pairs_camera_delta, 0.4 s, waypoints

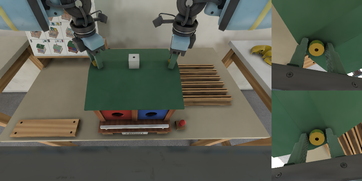R 144 -115 456, -1 56 83, 26 -80 55, 35. L -156 -112 455, 0 57 82, 71 58 -40, 35. Base. Head 0 56. Camera 1316, 0 -57 -83

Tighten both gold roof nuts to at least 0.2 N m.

R: position x=+0 y=-1 z=-1 rotation rx=+0.0 ry=-30.1 rz=-44.0 | L: position x=+0 y=+0 z=-1 rotation rx=+0.0 ry=-29.7 rz=-42.7 | base forward=+0 left=+0 turn_left=+0.0
